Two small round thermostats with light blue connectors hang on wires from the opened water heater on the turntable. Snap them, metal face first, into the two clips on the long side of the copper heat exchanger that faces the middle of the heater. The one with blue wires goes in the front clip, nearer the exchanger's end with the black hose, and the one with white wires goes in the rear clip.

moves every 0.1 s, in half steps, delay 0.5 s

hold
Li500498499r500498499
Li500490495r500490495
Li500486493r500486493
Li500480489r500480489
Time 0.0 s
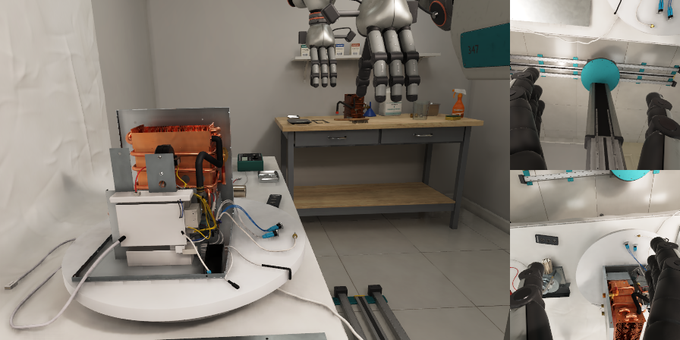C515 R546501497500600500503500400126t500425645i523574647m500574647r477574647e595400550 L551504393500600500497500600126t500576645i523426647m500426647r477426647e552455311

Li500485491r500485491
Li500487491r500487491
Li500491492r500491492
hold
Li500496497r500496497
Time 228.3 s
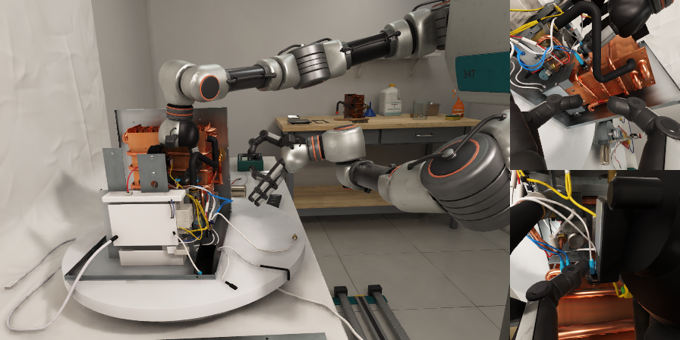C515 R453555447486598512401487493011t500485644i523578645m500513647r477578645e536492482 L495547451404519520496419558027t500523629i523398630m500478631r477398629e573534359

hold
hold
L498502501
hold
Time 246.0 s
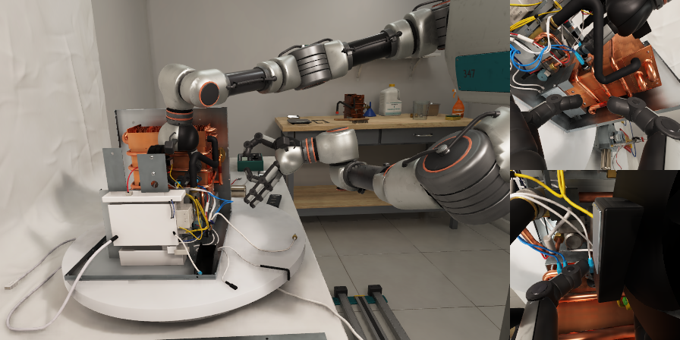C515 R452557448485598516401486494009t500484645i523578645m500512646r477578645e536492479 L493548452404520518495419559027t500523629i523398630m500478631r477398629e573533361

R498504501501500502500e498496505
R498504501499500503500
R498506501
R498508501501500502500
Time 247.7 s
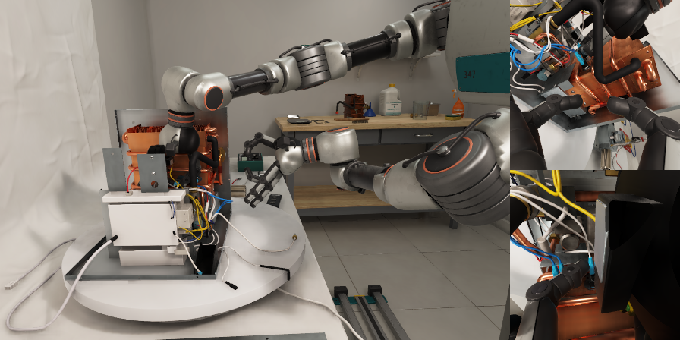C515 R452558449481597516402482493010t500484645i523578645m500512646r477578645e536493482 L493548452404520518495419559027t500523629i523398630m500478631r477398629e573534361

Rt500506498i500506497m500493497r500506497
Rt500511496m500485494
Rt500516493i500499500m500478489r500499500
Rt500516493i500496502m500477489r500496502
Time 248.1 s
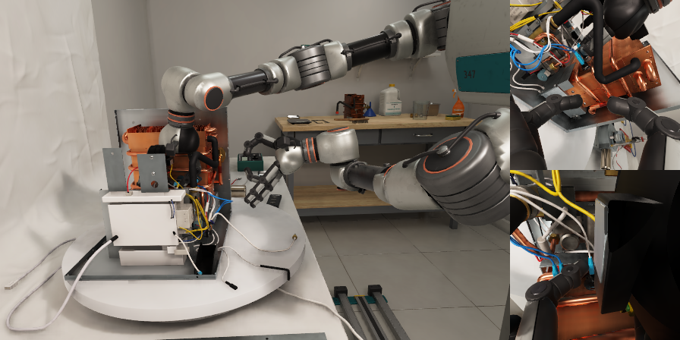C515 R452558449481597516402482493011t500484645i523581643m500512646r477581644e536493482 L493548452404520518495419559027t500523629i523398630m500478631r477398629e573534361

Ri500494503r500495503
Ri500494503r500494503
hold
hold
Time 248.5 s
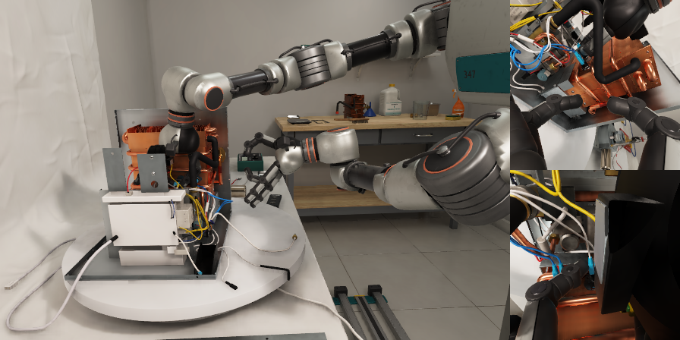C515 R452558449481597516402482493010t500484645i523587640m500512646r477588640e536493482 L493548452404520518495419559027t500523629i523398630m500478631r477398629e573534361

R500504500t500522489m500467481
Rt500527485m500460474
Rt500528485i500499501m500460473r500499500
R500502500
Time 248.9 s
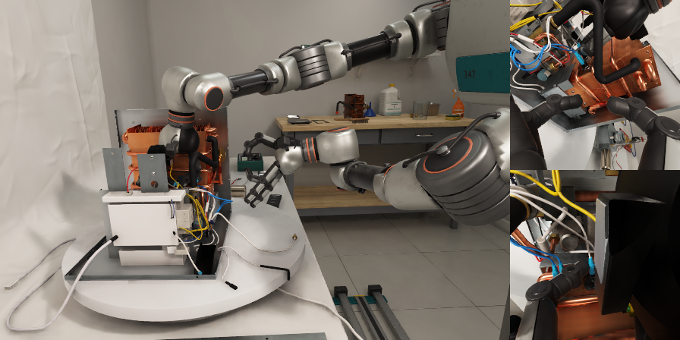C515 R452558449481597516402482493009t500485644i523581643m500512646r477581644e536493482 L493548452404520518495419559027t500523629i523398630m500478631r477398629e573534361

Rr500499501
hold
hold
hold
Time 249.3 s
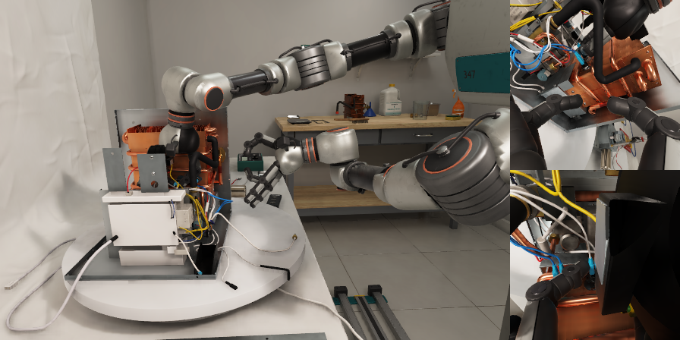C515 R452558449481597516402482493009t500485644i523579644m500512646r477579644e536493482 L493548452404520518495419559027t500523629i523398630m500478631r477398629e573534361

R500500500
R499500498
hold
R499500498500500500500
hold
R501500497
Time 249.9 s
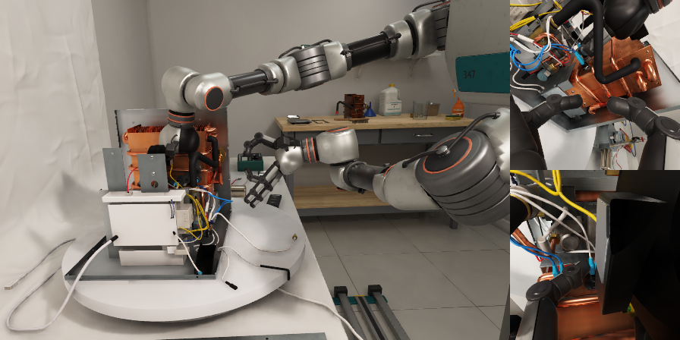C515 R452558449481597516402482493008t500485644i523579645m500512646r477578645e536493482 L493548452404520518495419559027t500523629i523398630m500478631r477398629e573534361

R501498497501500497500
R501498497
R503496496501502497500
R505496496
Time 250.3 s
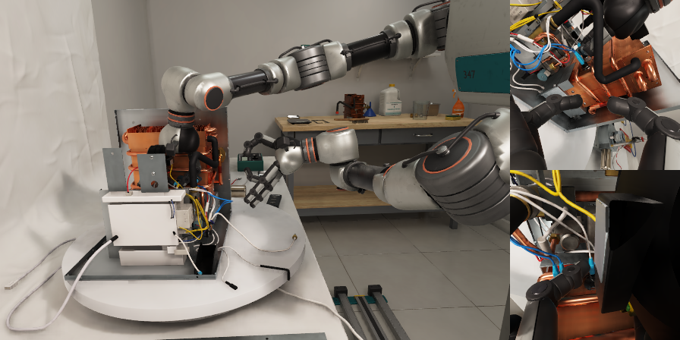C515 R452558449482597516402483493008t500485644i523579645m500512646r477578645e536493482 L493548452404520518495419559027t500523629i523398630m500478631r477398629e573534361

R503496496502500499500
R504496498
R503498496502500499500
R501500497
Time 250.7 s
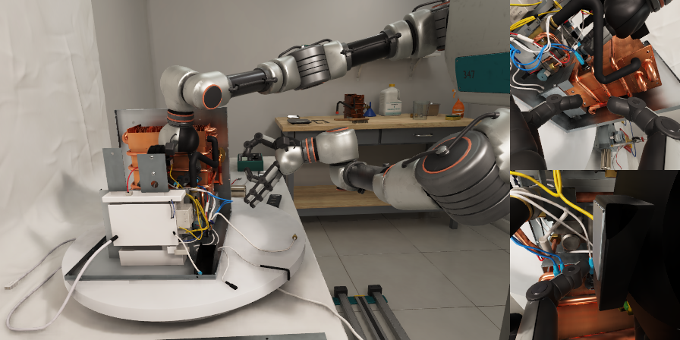C515 R452558448483597516402484493008t500486644i523579645m500512646r477578645e536493481 L493548452404520518495419559027t500523629i523398630m500478631r477398629e573534361

hold
hold
R500500500
R501500502503498501500
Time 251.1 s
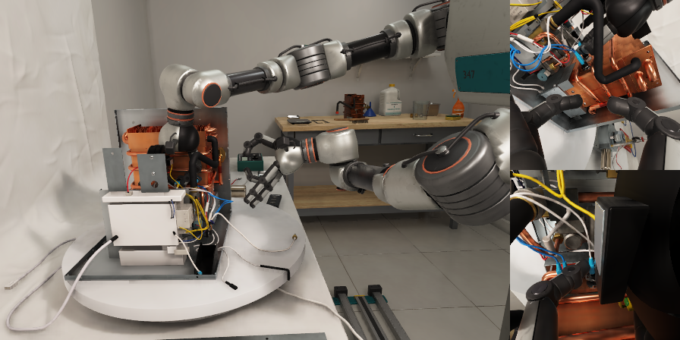C515 R452557448484597516401485494008t500486644i523579645m500512646r477578645e536492481 L493548452404520518495419559027t500523629i523398630m500478631r477398629e573534361

hold
R501500502
R502498504
R502498504501498502500
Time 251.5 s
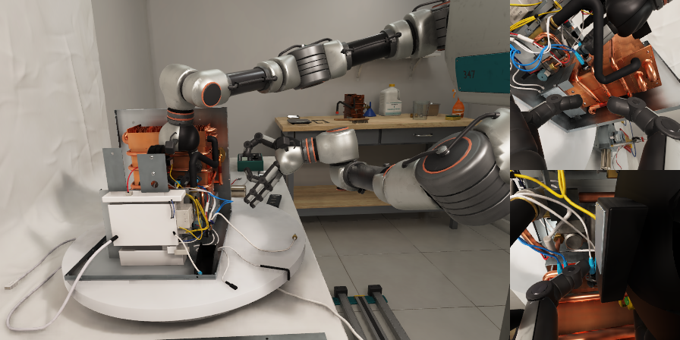C515 R453557448485598516401485494008t500486644i523579645m500512646r477578645e536492481 L493548452404520518495419559027t500523629i523398630m500478631r477398629e573534361

R499500503
hold
hold
R501500502
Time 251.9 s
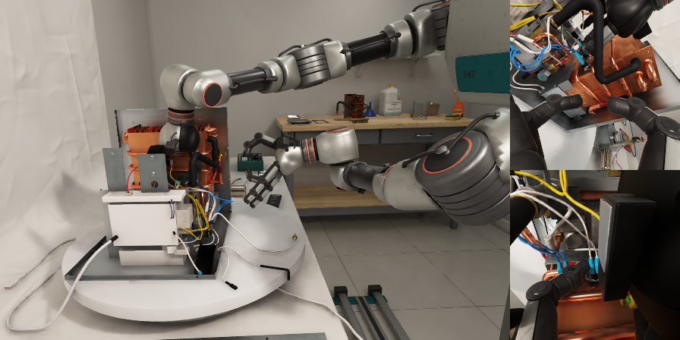C515 R453557449484597516401485493008t500486644i523579645m500512646r477578645e536492481 L493548452404520518495419559027t500523629i523398630m500478631r477398629e573534361

R502500504
hold
R500500504501498502500
R500502504
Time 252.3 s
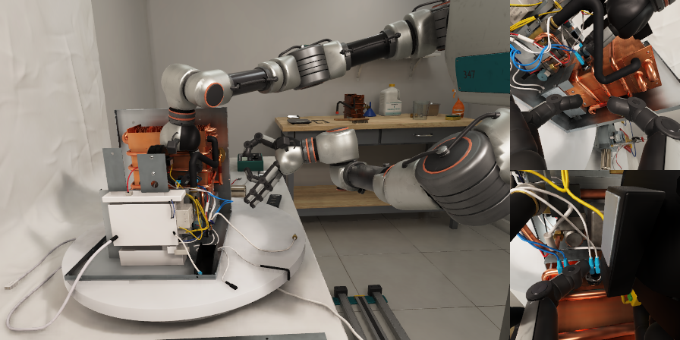C515 R453557449483597516402484492008t500486644i523579645m500512646r477578645e536492483 L493548452404520518495419559027t500523629i523398630m500478631r477398629e573534361

hold
R500504504
hold
hold
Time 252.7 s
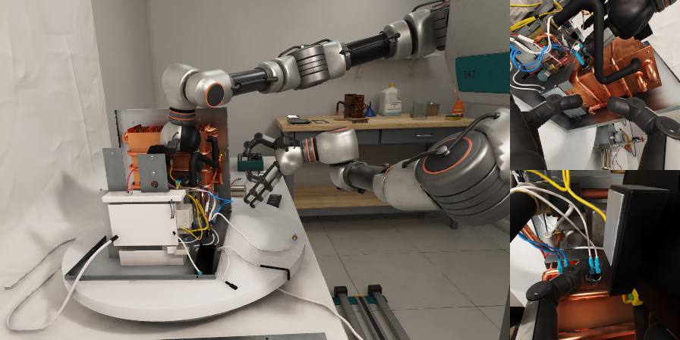C515 R453557449483597517402484492008t500486644i523579645m500512646r477578645e536492483 L493548452404520518495419559027t500523629i523398630m500478631r477398629e573534361

R498504505
R498504505501500502500
R498504505
R496504506
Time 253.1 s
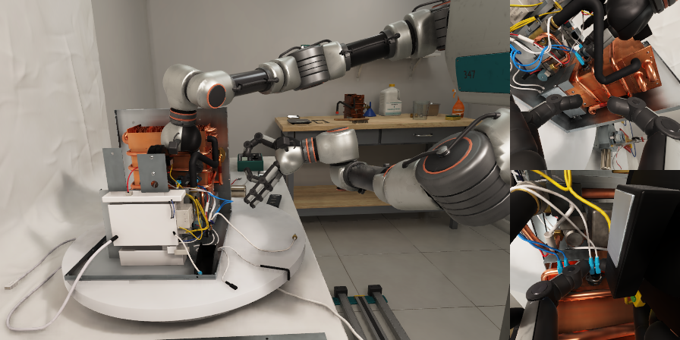C515 R453557449482597517402483491008t500486644i523579645m500512646r477578645e536493484 L493548452404520518495419558027t500523629i523398630m500478631r477398629e573534361

R496504506498500501500
hold
hold
R497504504
R499502503
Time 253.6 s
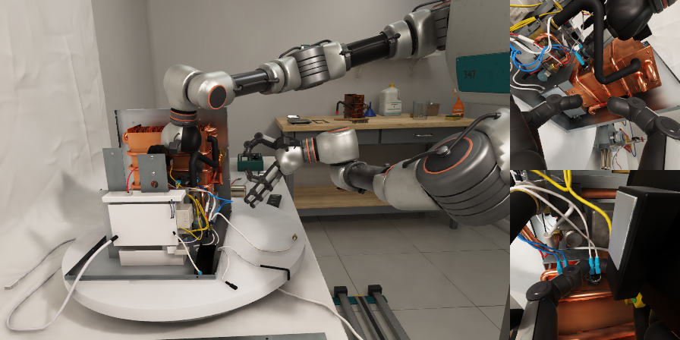C515 R453557449481597517402483491008t500486644i523579645m500512646r477578645e536493484 L493548452404520518495419558027t500523629i523398630m500478631r477398629e573534361

R499500503501500497500
R500500500
R500498500
R500498500501500497500
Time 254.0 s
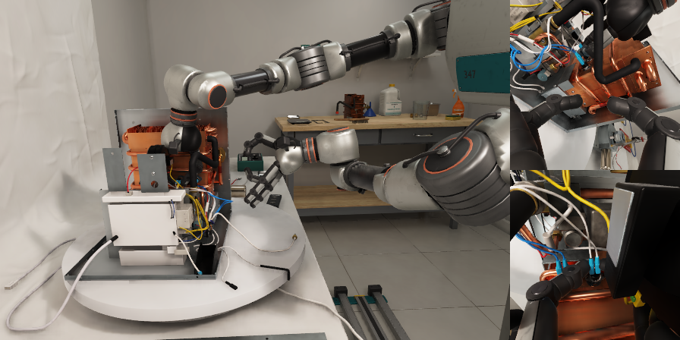C515 R453557449481597516402482491008t500486644i523579645m500512646r477578645e536493485 L493548452404520518495419558027t500523629i523398630m500478631r477398629e573534361

R503498501
R503498501
hold
R500498504
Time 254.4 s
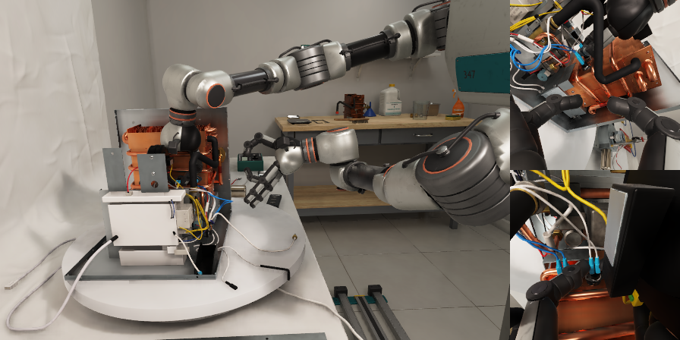C515 R453557449482597517402483491008t500486644i523579645m500512646r477578645e536493484 L493548452404520518495419559027t500523629i523398630m500478631r477398629e573534361

hold
R500498504
hold
R500500504
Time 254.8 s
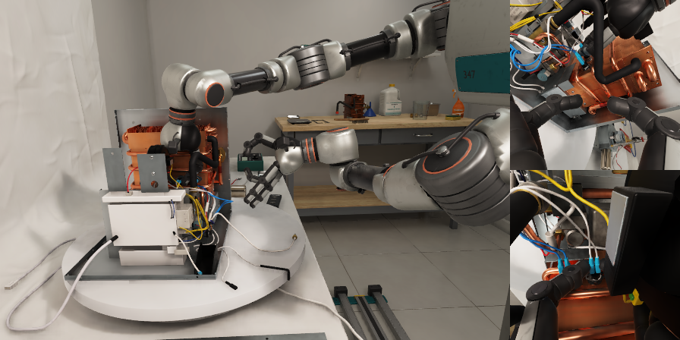C515 R453557449483597517402485491008t500486644i523579645m500512646r477578645e536493483 L493548452404520518495419559027t500523629i523398630m500478631r477398629e573534361

hold
hold
hold
R500500500
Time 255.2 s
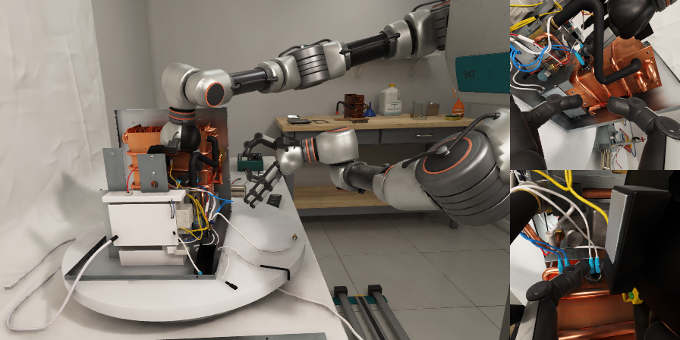C515 R453556449483597517402485491008t500486644i523579645m500512646r477578645e536492483 L493548452404520518495419558027t500523629i523398630m500478631r477398629e573534361

R502498499500502500500
R502498499500504500500
R500498500500504500500i500499500m500459472
R501498502500504500500
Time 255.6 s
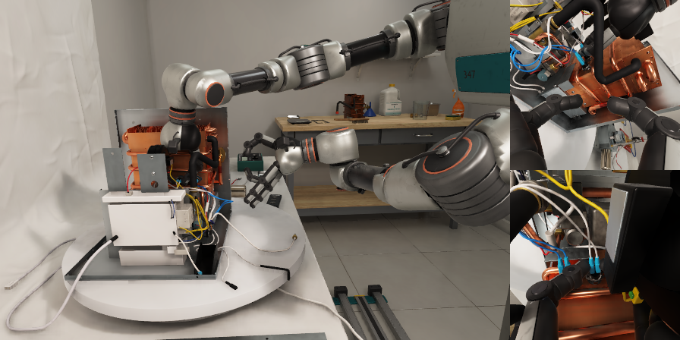C515 R453556449483597517402485491008t500486644i523579645m500512646r477578645e536492484 L493548452404520518495419558027t500523629i523398630m500478631r477398629e573534361

R502498504
hold
R501500506
R501500506500502500500
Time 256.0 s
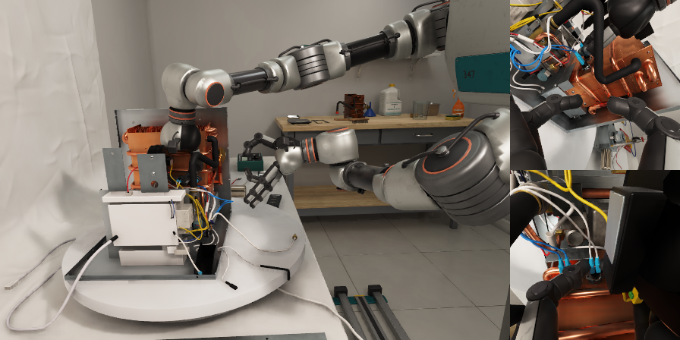C515 R453556449484597517401485493008t500486644i523579645m500512646r477578645e536492483 L493548452404520518495419559027t500523629i523398630m500478631r477398629e573534361

hold
hold
R501500506500500500500
R501500506500496500500
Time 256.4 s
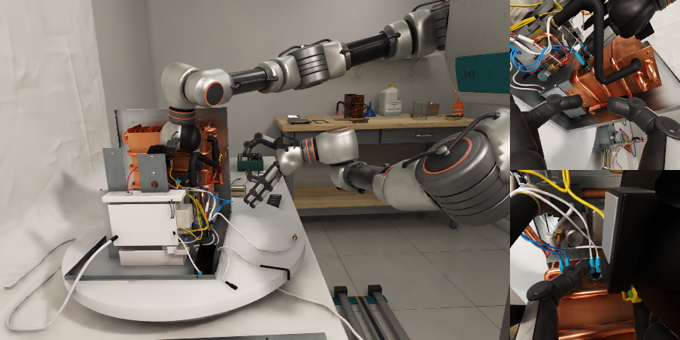C515 R453556449484597517401485494008t500486644i523577645m500512646r477578645e536492483 L493548452404520518495419558027t500523629i523398630m500478631r477398629e573534361

R501500506501498502500
R501500506502500504500
R500500504
R498502505
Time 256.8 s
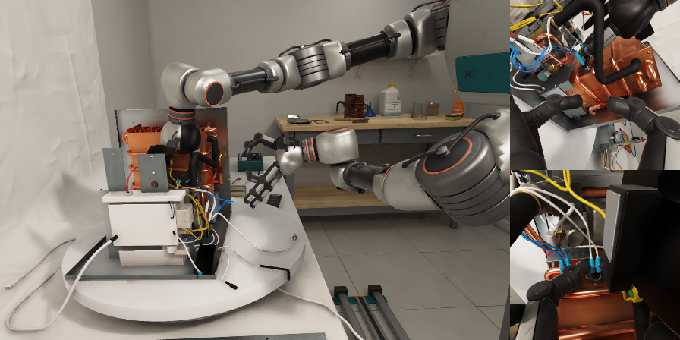C515 R453556449484597517401485494008t500486644i523577645m500512646r477579645e536492483 L493548452404520518495419558027t500523629i523398630m500478631r477398629e573534361

hold
R498504505499500503500
Rt500526486m500458470
R499504507
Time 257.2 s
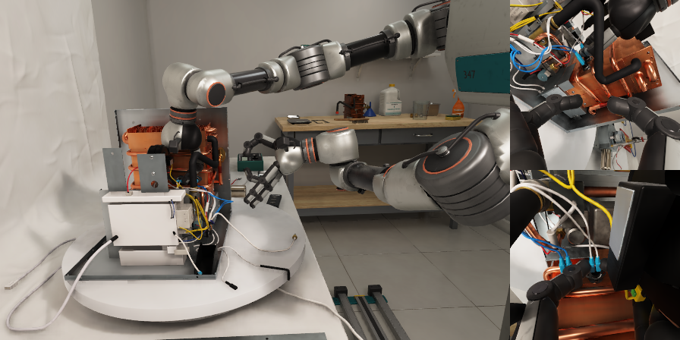C515 R453556449483597518402484491008t500486644i523577645m500512646r477578645e536493484 L493548452404520518495419558027t500523629i523398630m500478631r477398629e573534361

hold
R498504505
R498506505501500502500
hold
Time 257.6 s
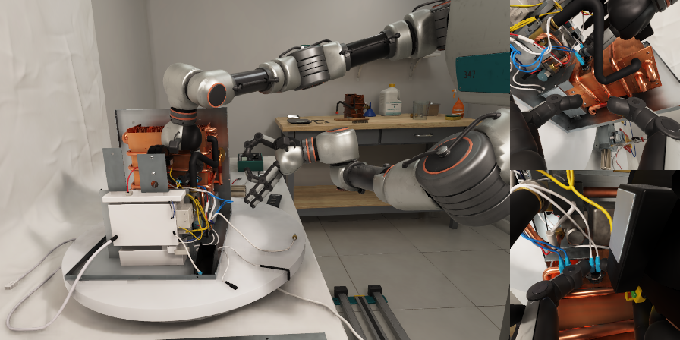C515 R453556449482597517402483491008t500486644i523577645m500512646r477578645e536493485 L493548452404520518495419558027t500523629i523398630m500478631r477398629e573534361

hold
hold
R497504504
R499502503
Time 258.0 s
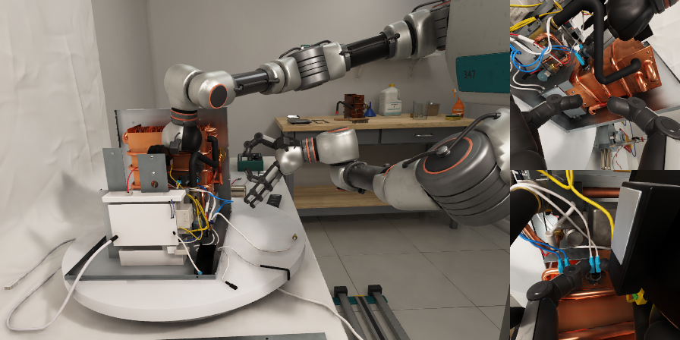C515 R453557449481597517402483491008t500486644i523577645m500512646r477578645e536493485 L493548452404520518495419558027t500523629i523398630m500478631r477398629e573534361

R500500500501500497500
R500500500
R502498499501498497500
R503496501500498496500
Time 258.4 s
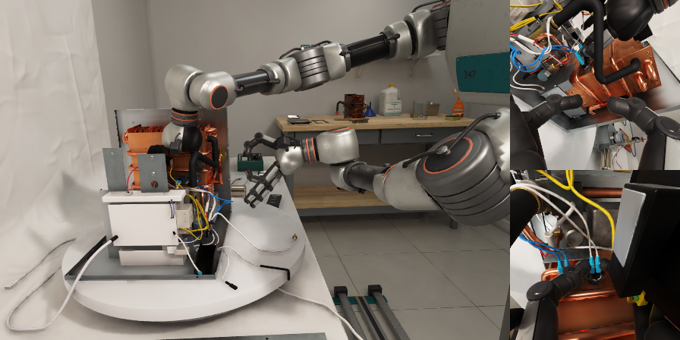C515 R453557449481597517402482491008t500486644i523578645m500512646r477578645e536494485 L493548452404520518495419558027t500523629i523398630m500478631r477398629e573534361

hold
R499500503
R500500504
R501500506
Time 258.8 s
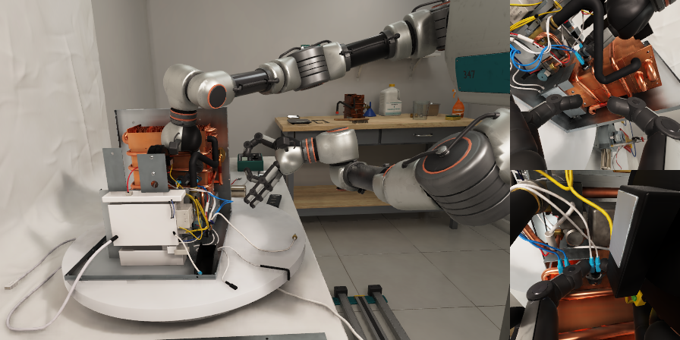C515 R453557449482597518402483491008t500486644i523578645m500512646r477578645e536493484 L493548452404520518495419559027t500523629i523398630m500478631r477398629e573534361

R500500509
R500500509
R500500509
R499502512
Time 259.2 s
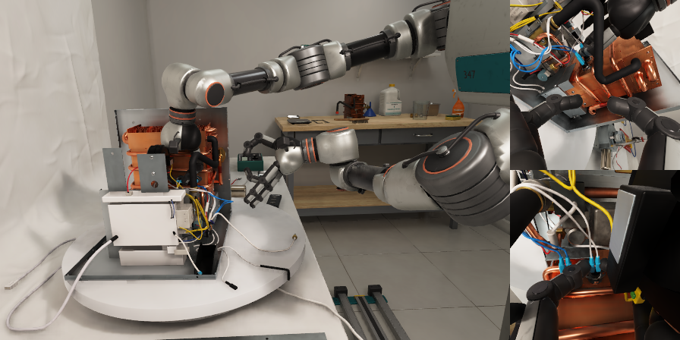C515 R453556449484597517402485490008t500486644i523578645m500512646r477578645e536493483 L493548452404520518495419558027t500523629i523398630m500478631r477398629e573534361

hold
hold
R500500509
R500502504
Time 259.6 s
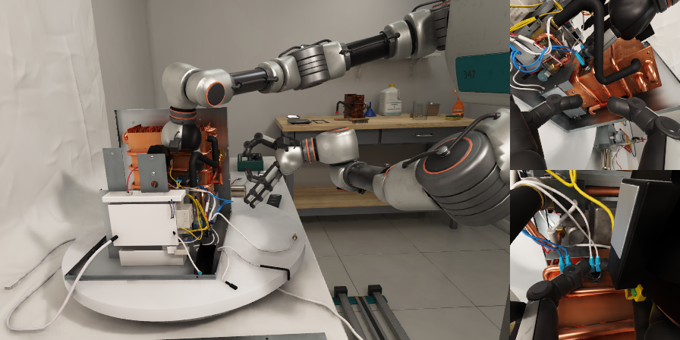C515 R453556450484597517402485490008t500486644i523578645m500512646r477578645e536493484 L493548452404520518495419558027t500523629i523398630m500478631r477398629e573534361

R499502503501502502500
R499502503
R499502503499502503500
R498502501
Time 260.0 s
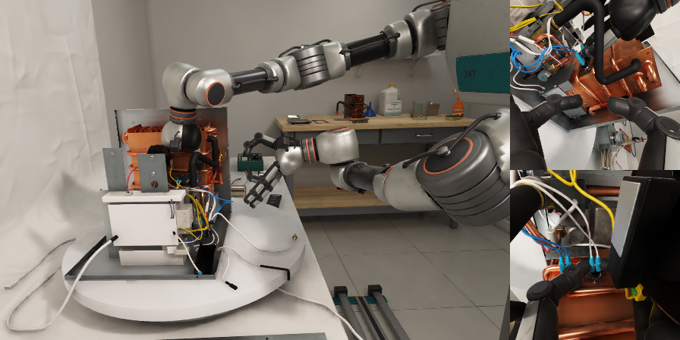C515 R453556450483597517402485490008t500486644i523578645m500512646r477578645e536493484 L493548452404520518495419558027t500523629i523398630m500478631r477398629e573534361

R496504502499502503500
hold
R498504501
R498506501501502502500t500525487m500458469
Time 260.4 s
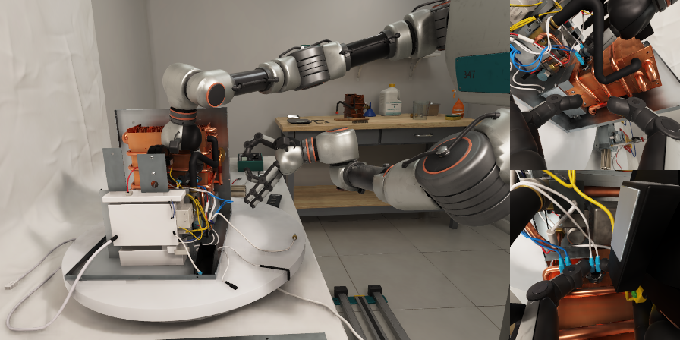C515 R453556449483597517402484490008t500486644i523578645m500512646r477578645e536493484 L493548452404520518495419559027t500523629i523398630m500478631r477398629e573534361

hold
R499504503
R499504503
hold
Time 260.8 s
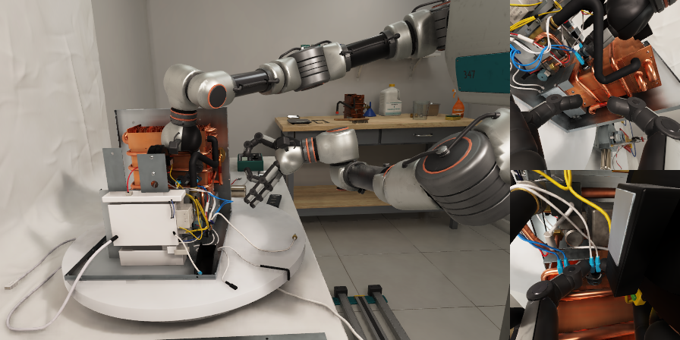C515 R453557449482597517402483492008t500486644i523578645m500512646r477578645e536493484 L493548452404520518495419559027t500523629i523398630m500478631r477398629e573534361

hold
R500502500
R499502498
R498502496
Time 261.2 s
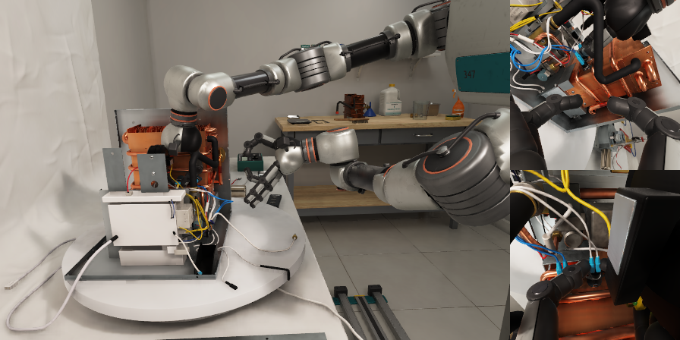C515 R453557449481597517402482492008t500486644i523578645m500512646r477578645e536494484 L493548452404520518495419559027t500523629i523398630m500478631r477398629e573534361

R499500494
R499500494499500498500
R499498494
R502496495499500498500
R502494495
R500492496501500497500
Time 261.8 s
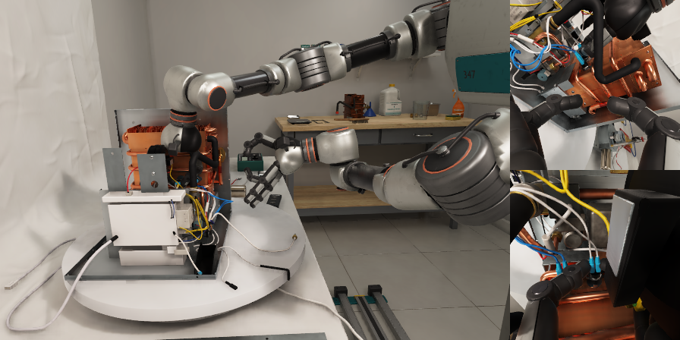C515 R453557449481597517402482493008t500486644i523578645m500512646r477578645e536494483 L493548452404520518495419559027t500523629i523398630m500478631r477398629e573534361

R501492497
R503492496501500497500
R503494496501500497500
hold
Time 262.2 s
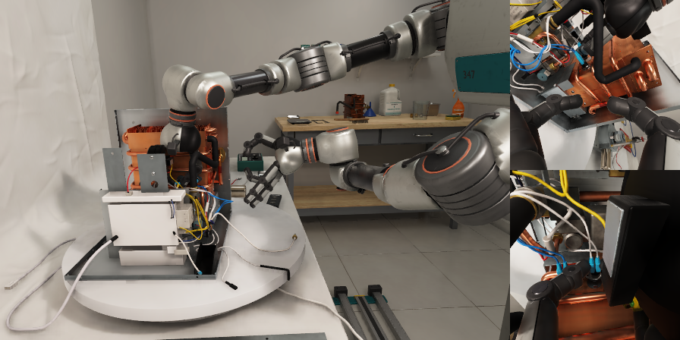C515 R453557448482597516402483493008t500486644i523578645m500512646r477578645e536494483 L493548452404520518495419559027t500523629i523398630m500478631r477398629e573534361

hold
R500498500
R501498502502498499500
R499498503
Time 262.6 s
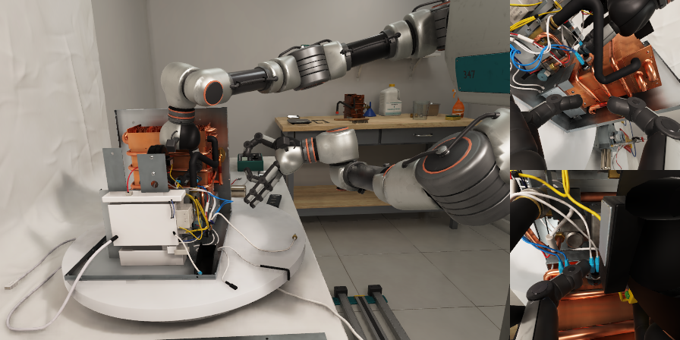C515 R453556448484597516401485494008t500486644i523578645m500512646r477578645e536493482 L493548452404520518495419559027t500523629i523398630m500478631r477398629e573534361

R499498503
R500500504
R500500504
R500500504
R500500504
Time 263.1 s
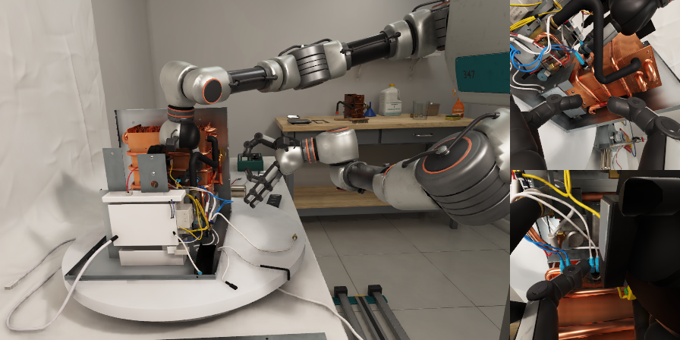C515 R453555448485598516401486493008t500486644i523578645m500512646r477578645e536492482 L493548452404520518495419559027t500523629i523398630m500478631r477398629e573534361

hold
hold
R500500500
R501500497
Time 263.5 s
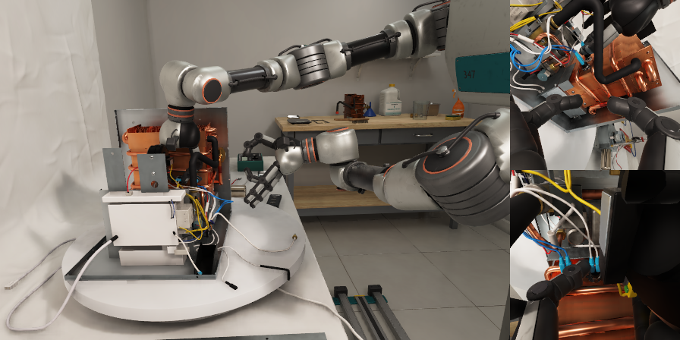C515 R453555449485598516401486493008t500486644i523578645m500512646r477578645e536492482 L493548452404520518495419559027t500523629i523398630m500478631r477398629e573534361

R500500496
R499500494
R499498494
R498496496
R499496498
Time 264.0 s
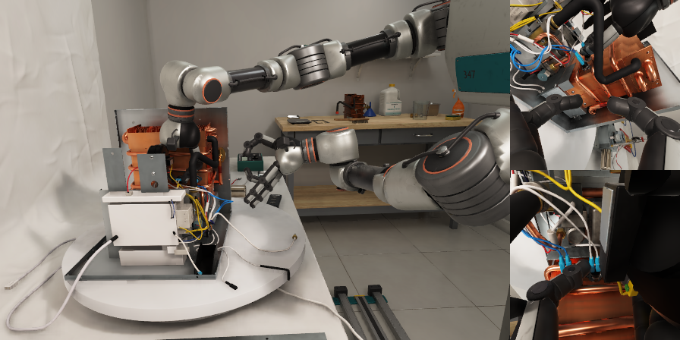C515 R453555449485598516401486492008t500486644i523578645m500512646r477578645e536492482 L493548452404520518495419559027t500523629i523398630m500478631r477398629e573534361

R500496500
hold
R499498503
R500500504e497492504
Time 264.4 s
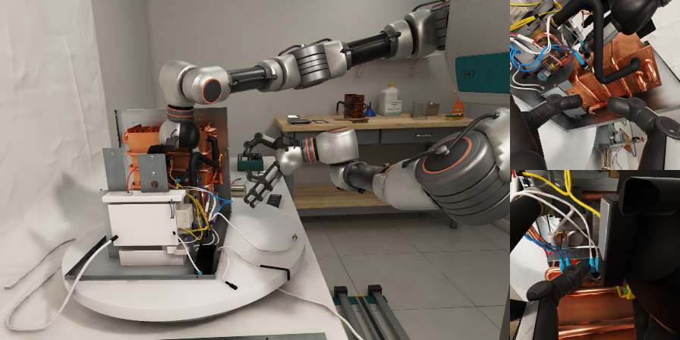C515 R453555448485598516401486493008t500486644i523578645m500512646r477578645e536492481 L493548452404520518495419559027t500523629i523398630m500478631r477398629e573534361

R501500506
R499502507
Rm500457468
R501504506
